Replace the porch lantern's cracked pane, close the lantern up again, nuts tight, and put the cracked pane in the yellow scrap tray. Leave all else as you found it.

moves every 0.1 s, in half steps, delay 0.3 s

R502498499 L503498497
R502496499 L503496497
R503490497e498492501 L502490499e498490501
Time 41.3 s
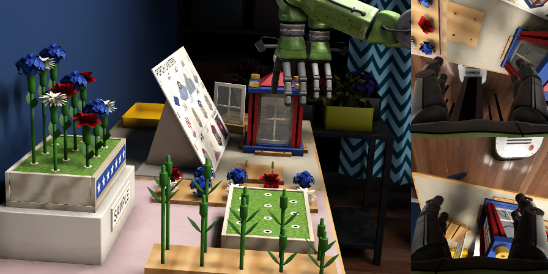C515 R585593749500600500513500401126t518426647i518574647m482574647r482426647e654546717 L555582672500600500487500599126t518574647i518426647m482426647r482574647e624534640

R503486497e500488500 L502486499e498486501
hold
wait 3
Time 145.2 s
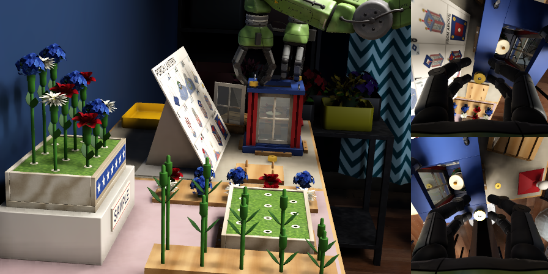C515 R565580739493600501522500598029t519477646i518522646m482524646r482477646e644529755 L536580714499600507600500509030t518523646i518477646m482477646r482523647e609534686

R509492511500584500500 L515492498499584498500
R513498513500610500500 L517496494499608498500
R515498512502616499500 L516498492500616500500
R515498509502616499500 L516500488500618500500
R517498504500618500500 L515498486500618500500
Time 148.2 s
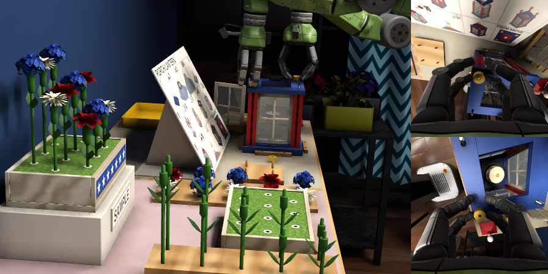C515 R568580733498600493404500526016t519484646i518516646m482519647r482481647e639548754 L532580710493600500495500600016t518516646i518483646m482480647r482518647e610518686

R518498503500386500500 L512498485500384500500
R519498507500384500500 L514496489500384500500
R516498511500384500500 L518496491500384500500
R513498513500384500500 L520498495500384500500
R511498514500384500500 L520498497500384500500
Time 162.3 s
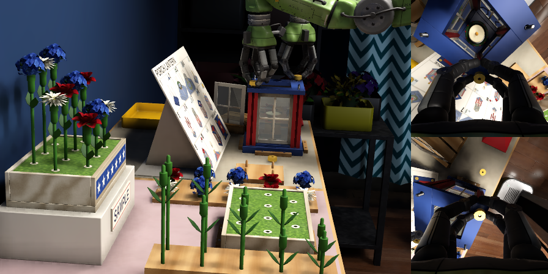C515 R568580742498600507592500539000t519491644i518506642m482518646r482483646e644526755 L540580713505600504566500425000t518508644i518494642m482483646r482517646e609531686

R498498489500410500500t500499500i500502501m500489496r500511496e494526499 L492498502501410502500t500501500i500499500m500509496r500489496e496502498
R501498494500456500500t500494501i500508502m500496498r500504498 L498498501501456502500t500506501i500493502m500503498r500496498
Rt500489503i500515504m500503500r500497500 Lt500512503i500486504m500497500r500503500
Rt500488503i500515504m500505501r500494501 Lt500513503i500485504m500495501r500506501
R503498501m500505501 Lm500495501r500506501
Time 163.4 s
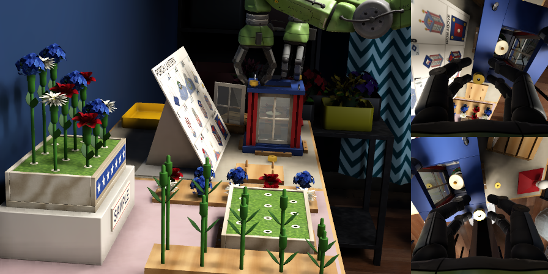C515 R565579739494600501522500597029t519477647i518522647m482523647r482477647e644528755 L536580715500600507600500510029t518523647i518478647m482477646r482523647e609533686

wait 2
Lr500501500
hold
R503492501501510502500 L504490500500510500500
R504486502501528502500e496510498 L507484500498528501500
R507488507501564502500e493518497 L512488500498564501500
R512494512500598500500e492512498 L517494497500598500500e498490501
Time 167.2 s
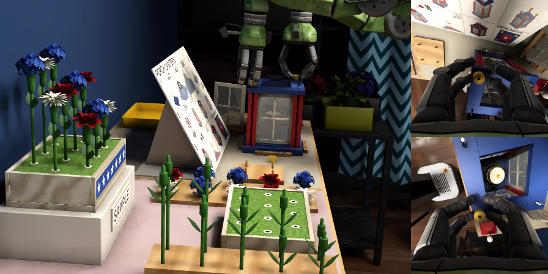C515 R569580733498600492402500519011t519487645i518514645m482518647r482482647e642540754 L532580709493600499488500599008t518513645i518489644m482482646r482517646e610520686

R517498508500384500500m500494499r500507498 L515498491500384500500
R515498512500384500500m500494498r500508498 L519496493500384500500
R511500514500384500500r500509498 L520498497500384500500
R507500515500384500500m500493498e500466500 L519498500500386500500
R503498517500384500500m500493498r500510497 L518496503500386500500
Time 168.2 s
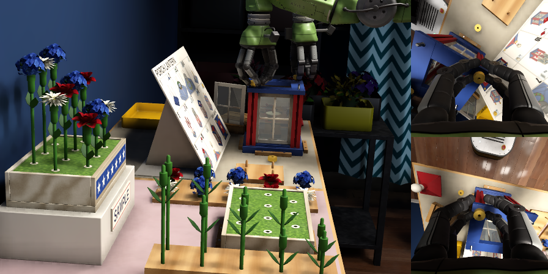C515 R574579739508600501524500403014t519485647i518515646m482517648r482482648e644526755 L539580706503600494415500447000t518509644i518494642m482483646r482517646e610527686

R486498504501384502500r500513495 L503498517502384499500
R487498501499384503500m500490496 L501496516502384499500
R486498497498384501500m500489496r500513495 L497496514500384500500
R487498494500384500500 L494498513501386502500
R488498491500384500500m500488496r500514495 L492498510501386502500
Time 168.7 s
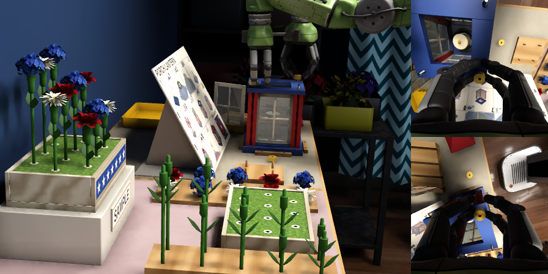C515 R570579742502600507597500475014t519485647i518515646m482518647r482483647e644525755 L541580710507600500507500400000t518509644i518494642m482483646r482518646e609531686

R490498487500384500500 L491496508500384500500
R493498485498384501500m500487495r500514494 L489498505500384500500
R496498486498392501500t500497499i500503500m500490495r500512494 L488498503501392502500
R499498491501434502500t500492500i500508500m500495496r500505495 L493496500501432502500t500503501i500496501m500507498r500492497
R502498496501476502500m500496496r500504495 Lt500509502i500489503m500499500r500500499
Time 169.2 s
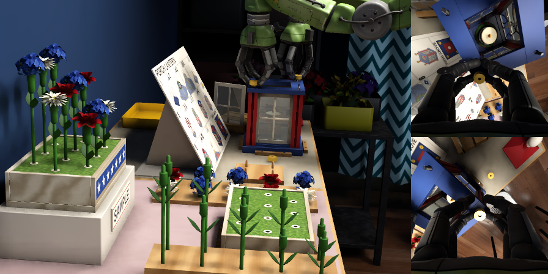C515 R566579740495600505567499574014t519485647i518515646m482518647r482483647e645522755 L538579714503600506591499459000t518509644i518494642m482483646r482517646e608534687

Rm500497497r500503496 L503498498500496500500t500513503i500484504m500495501r500505501
Rr500502498 L504498500t500511502m500494500r500505500
Rm500498498r500501499 Lm500495500r500505500
Rm500498499r500501500 Lr500502500
Rm500499500r500500501 Li500498500m500499500
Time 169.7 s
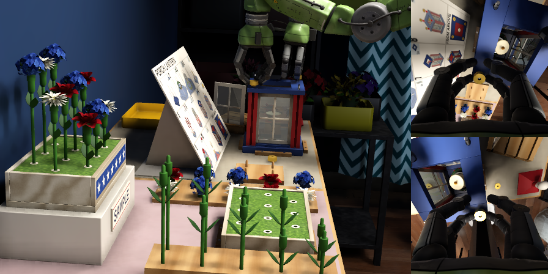C515 R565580738493600502522499598029t519477647i518523646m482519645r482483644e645521755 L536579714500600507599500510020t518519646i518483646m482480646r482520646e608536686

Rm500500501r500499501
Rt500497500i500503500m500504501r500495501e493506500 L503494498500506500500
Rm500505501r500494501 L504486500498516501500
R503494501500506500500t500501500i500499500m500502501r500497502e493514500 L509486499498544501500
R504486502497516499500t500502500i500498500m500501501r500499501e493516500 L515492498500584500500e499492503
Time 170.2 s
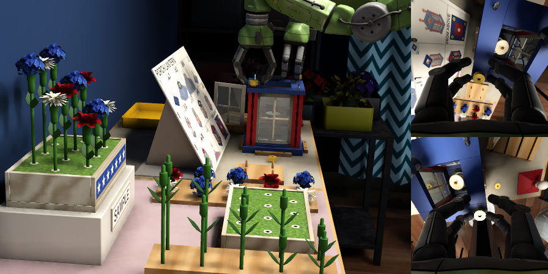C515 R565579738493600502522500598031t519476647i518524646m482520645r482480645e645521755 L536579714500600507600500508030t518523646i518477646m482477646r482523646e608535687

R506486506497544499500e490528499 L517496494500608500500e497492499
R509492511500582500500e489544497 L518496491500616500500e499486498
R512498512500608500500 L516498488500618500500
R513500510500616500500 L512500485500618500500
R515500509502618499500 L509500485499618498500
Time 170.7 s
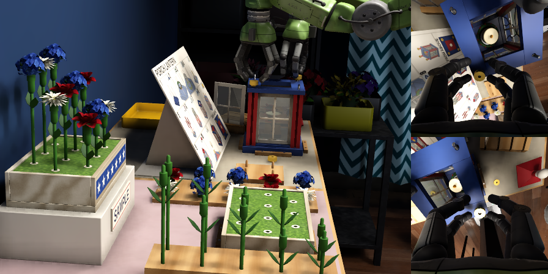C515 R566577740494600502545501589030t519477647i518523646m482523646r482477646e645525755 L539577714503600505584500446030t518523646i518477646m482477646r482523646e608534687

R518498506502618499500e492504498 L507496484499618498500e497486502
R519498500500618500500 L504498483500618500500
R520498497500616500500 L498498482500618500500
R517498494500616500500 L495498484500618500500
R515498491500618500500 L492498486500618500500
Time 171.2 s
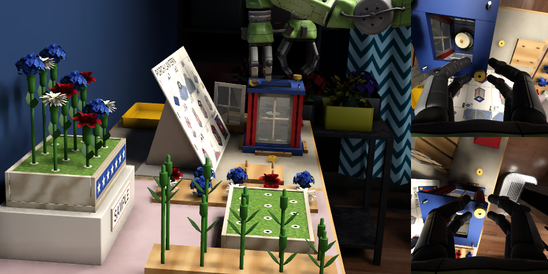C515 R569577742500600507600500501030t519477647i518523646m482523646r482477646e643532755 L541577710507600500490500401030t518523646i518477646m482477646r482523646e609531686

R513500487500618500500 L491498489498618501500
R512500485500616500500 L489498493498618501500
R509498485499616498500 L486498497500618500500
R504498483499618498500 L486498499500618500500
R499498484500618500500 L488498503501618502500
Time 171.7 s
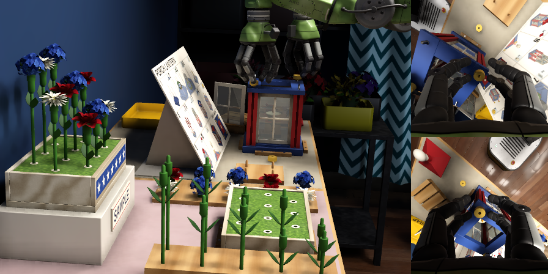C515 R573577739506600504547501412030t519477647i518523646m482523646r482477646e642536754 L538577706503600494407500464030t518523646i518477646m482477646r482523646e609527686

R498500485500618500500 L488498507501618502500
R496498486500618500500 L492498510500618500500
R491498489500618500500 L494498513500618500500
R488498491500616500500 L496502512501606502500
R487498494500618500500 L497510511501584502500e500482500
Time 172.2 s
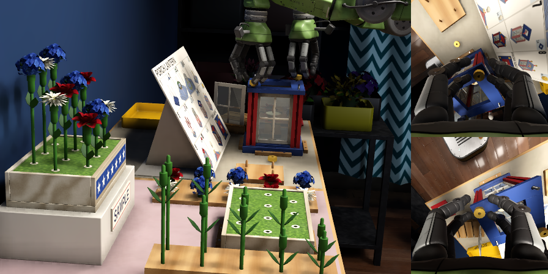C515 R573577735506600496434501425030t519477647i518523646m482523646r482477646e641539754 L533577707496600495434501575030t518523646i518477646m482477646r482523646e609523686

R488502496499608503500 L500510507500556500500t500495500i500505500m500504500r500495500
R490510499499586503500 L502504503500524500500
R496512500500556500500t500506500i500495500m500496500r500504500 Lm500504500r500495500
R500506500500526500500 Lt500496500i500505500m500504500r500495500
R503500501t500506500m500495500r500504500 Lm500504500
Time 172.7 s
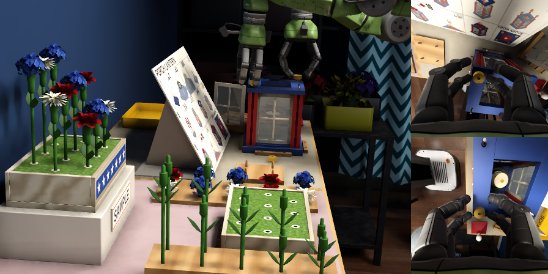C515 R569578733500600493400500508030t519477647i518523646m482523646r482477646e639544754 L532579710494600499494500600025t518520646i518479646m482478646r482521647e610520686

Rt500504500i500495500m500495500r500504500 Lt500499500i500501500m500502500r500498500
Rr500504500 Lt500497499i500505498m500506498r500493498
Rt500502499i500497499m500497499r500503499 Lt500494497i500509496m500511496r500488495
R506498499500474500500t500505498i500494497m500492497r500508497 L504498495500474500500t500493497i500511496m500513495r500487495
R513498499500428500500t499500500i500499500m500496500r500504500 L505498490500430500500i500507497
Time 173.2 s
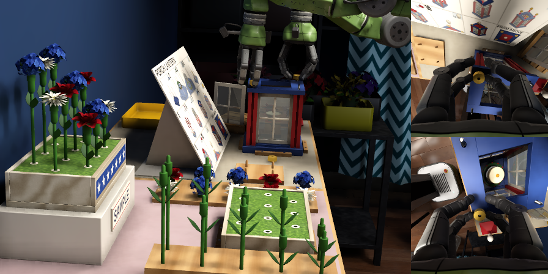C515 R568579733498600493403500526015t519485647i518516646m482518647r482481647e639547754 L532579710494600499494500600015t518515646i518485646m482481647r482517647e610520686

R517498501500396500500t500498501i500501501m500496500r500505500 L509496485500396500500r500488495
R519498505500386500500t500497501 L512496485498386501500
R519498507500384500500m500495499r500506499 L516498488498384501500
R516498511500384500500r500507499 L518496491500384500500
R513500513500384500500m500494498r500507498 L518498496500384500500
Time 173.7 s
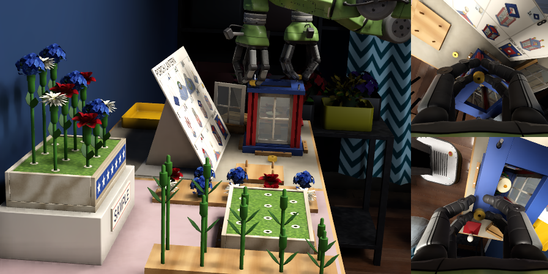C515 R571579734503600494408500461013t518485647i518515646m482518647r482482648e641542754 L533579707495600495433500574000t518509643i518494642m482482646r482517646e610523686

R509500515500384500500m500493498r500508498 L520498497500386500500
R507500515500384500500 L520496502500386500500
R502498515500386500500m500492498r500509497 L519498505500384500500
R501500516500384500500 L517498508500384500500
R497500514500384500500m500492497r500510497 L515496512500386500500
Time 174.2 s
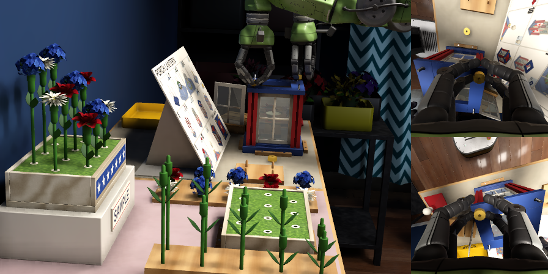C515 R574579737507600499481500402014t518485647i518515646m482518647r482482648e643536754 L537579705501600493401500487000t518509643i518494642m482483646r482517646e610526686

R492498514501384502500m500491497r500510497 L513496513502384499500
R490498511501384502500 L509498515503384501500
R488498507500386500500m500490497r500511496 L505498516500386500500
R488498503500386500500e496498498 L503498517500386500500e492504502
R487498501500384500500m500489496r500512496 L498498515500384500500
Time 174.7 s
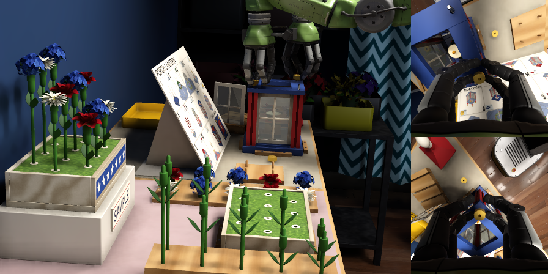C515 R572579741503600506584500446014t518485647i518515646m482518647r482483648e644529755 L541579709506600499475500403000t518509643i518494642m482483646r482517646e609531686

R487500498501384502500e497508499 L497498514500384500500e494504499
R487498494501384502500m500488496r500512495 L493498511501384502500
R489498490500384500500r500513495 L492498510501384502500
R491498489500384500500m500488495e496504500 L488496507501384502500e497506499
R494498487498386501500m500487495 L488498503500384500500
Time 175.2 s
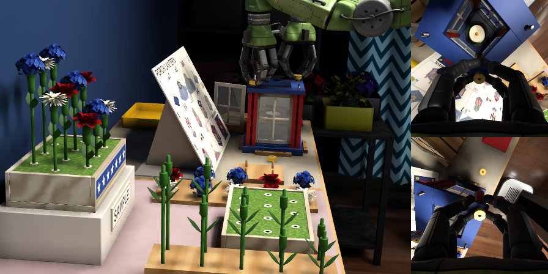C515 R568579742497600506592500539014t518485647i518515646m482517647r482483647e644529755 L540579713505600504566500425000t518509643i518494642m482483646r482517646e609532686

R498496489498412501500r500513495 L491496501500410500500
R501492494500456500500m500486495r500514495 L497490499501456502500
R502490499 L502490499
Rm500485494r500514494
Rr500515494
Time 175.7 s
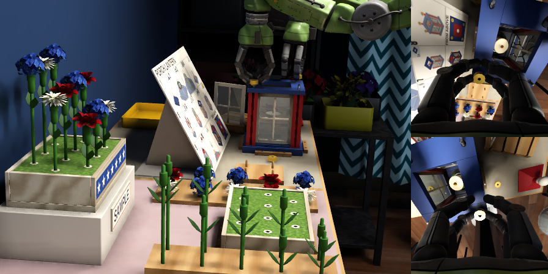C515 R565578739494600501522500597014t518485647i518515646m482517647r482483647e644528755 L536578714499600507600500510000t518509643i518494642m482483646r482517646e608535687

Rm500484494e494514499 Le492504502
hold
Rr500516494
Rm500483494 L504496500
L504496500
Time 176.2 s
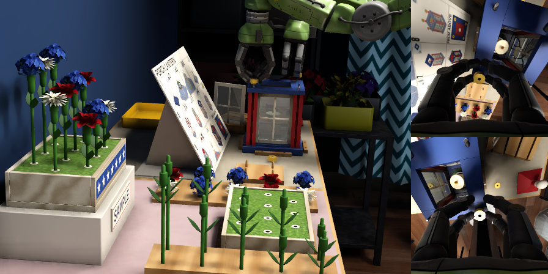C515 R565578739493600501522500597014t518485647i518515646m482517647r482483647e644529755 L536578714499600507599500510000t518509643i518494642m482483646r482517646e608535687

Rm500483493
Rm500482493r500517493
R502488499 L503486501
R503474501 L503474498
R508464509500512500500m500481492r500518493e497498502 L513464487500508500500
R516460518500530500500e498504504 L529460475500520500500e507504489
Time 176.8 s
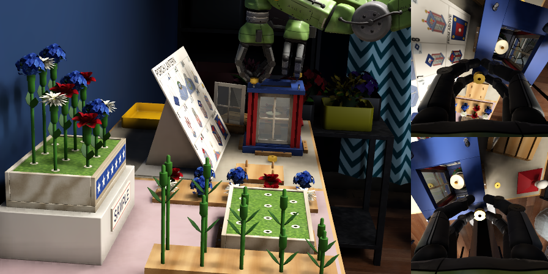C515 R565578739493600501522500597014t518485647i518515646m482517647r482483647e644529755 L536578714499600507600500510000t518509643i518494642m482483646r482517646e608535687

R524472532499552498500e505510509 L550472455498534501500e505510492
R532492544499570498500m500480492r500519492 L566492439497546499500
R534500552499582498500 L575500428499556498500
R539504556502590499500 L583504421499562498500
R538506554502594499500m500479492r500520492 L585506420499566498500
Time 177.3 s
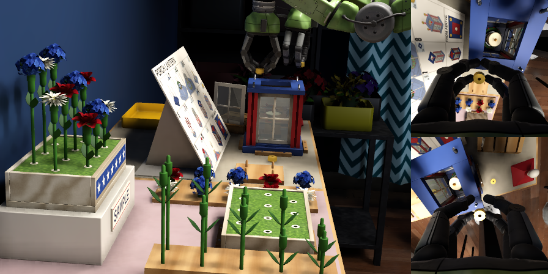C515 R568570744494600502549501587014t518485647i518515646m482517647r482483647e646530757 L543570708500600506600501491000t518509643i518494642m482483646r482517646e614537682

R536512551502594499500 L583514421499570498500
R530524540502594499500 L569534429498578497500
R523538526500594500500m500478491r500521492e511528507 L551558445496588498500
R519552512500592500500e512522504 L529582463496594498500
R514562501499592498500r500521491 L515596479499596498500
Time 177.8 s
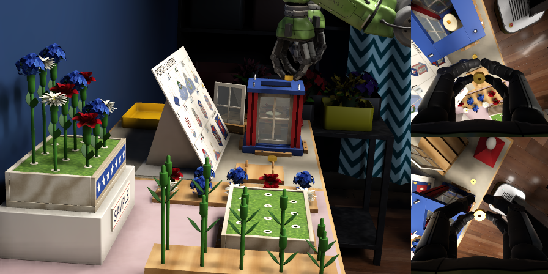C515 R578572758498600506598501520014t518485647i518515646m482517647r482483647e652536761 L564572687502600506577502436000t518509643i518494642m482483646r482517646e635537671

R513568494499594498500r500522491 L509604488499584498500
R512570493500594500500m500478490 L506608491500566500500
R513580494502586499500m500477490 L504610495500542500500e511502498
R511592495502574499500r500523490 L505610497500520500500
R510602496502552499500 L504598500
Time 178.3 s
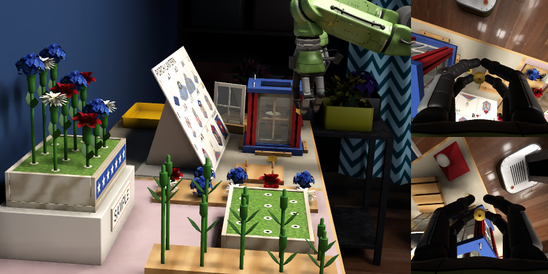C515 R582586760503600505583500445014t518485647i518515646m482517647r482483647e654544762 L570594680507600501512500401000t518509643i518494642m482483646r482517646e641545669

R506608499500524500500 L503580501
R502596499r500524490 L500556500
R503578501499502503500m500476489r500524489 L502536499
R503556501 L503516501
R503534501t500499500i500501500m500477489 L503504501
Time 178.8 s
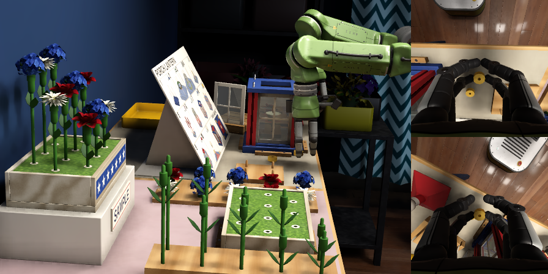C515 R584612759507600503541500409014t518485647i518515646m482516647r482483647e656559762 L570621679508600500491500400000t518509643i518494642m482483646r482517646e641550669

R504516500t500494500i500507501m500482491r500518491 Lt500502501i500498501m500509497r500490497
R502506499500498500500t500489500i500511500m500488492r500512492 Lt500508502i500490503m500501499r500498499
R502502499t500491500m500490492r500510492 Lt500515503i500483504m500494500r500507500
Rm500492494r500509494 L502500499t500515502i500482503m500492500r500509500
Rm500493495r500507495 Li500488502m500492501r500510501
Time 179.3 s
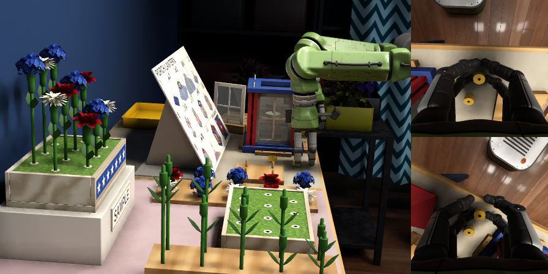C515 R584626759506600503540500408017t518483647i518517647m482517647r482483647e657562762 L570626679507600500492500400000t518509644i518494642m482482646r482517646e641552669

Rm500494497r500506497 Lr500508501
Rm500496498r500504498 Lr500507501
Rm500497500r500503500 Lm500498501
Rm500499501r500501500
Rm500500501r500500501
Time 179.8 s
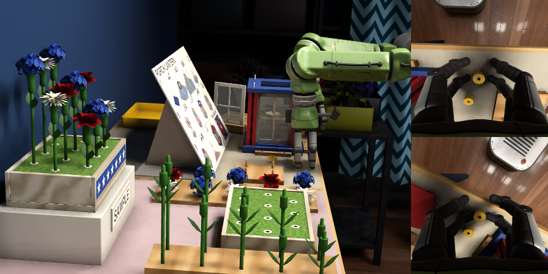C515 R584626759507600503541500409036t518474647i518526646m482518643r482482643e657562762 L570626679507600500492500400035t518526646i518475646m482475646r482525646e642552669

Rm500501501r500499501 Lr500501501
Rt500498500i500502500m500504501r500495502 Lr500500501
Rm500506502r500494502 Lr500499501
Rm500507502r500493502 Lm500499500
Rm500506501r500494501 Lr500499500
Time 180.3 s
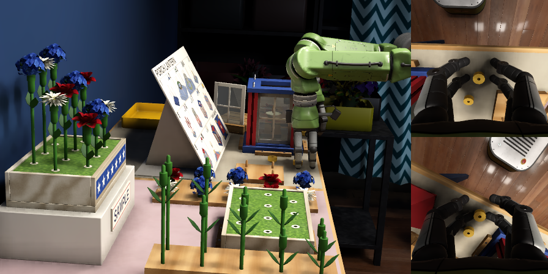C515 R584626759507600503541500409036t518474647i518526646m482519644r482481644e657562762 L570626679507600500492500400036t518526646i518474647m482474647r482529647e642552669

Lm500501500r500498500
Rm500504501r500497501
Rr500497501 Lr500498500
Lr500497499
Rt500501500m500501500r500499500 Li500501500m500502499
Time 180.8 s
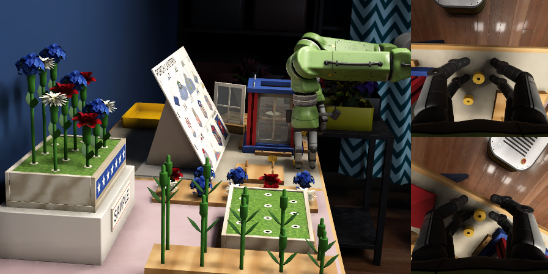C515 R584626759507600503541500409039t518472647i518528646m482527646r482473646e657562762 L570626679507600500492500400036t518526646i518474647m482473647r482528647e642552669

R503490501t500505500i500494500m500495500r500505500 L503488501
R503472501i500490500 L502470499t500496499i500507498m500507498r500494498
R500448500t500505500i500495500m500495500r500505500 L500442500t500492498i500512497m500512497r500489497
R503428501t500505500i500495500m500495500r500505500 L501418502t500491498i500513496m500513497r500488497
R503412501500498500500t500505500i500497500m500495500r500505500 L503404501500506500500t500502501i500498501m500497501r500503501
R502404499500494500500t500502499m500497499r500503499 L503396501500514500500t500504502i500492503m500493503r500506503
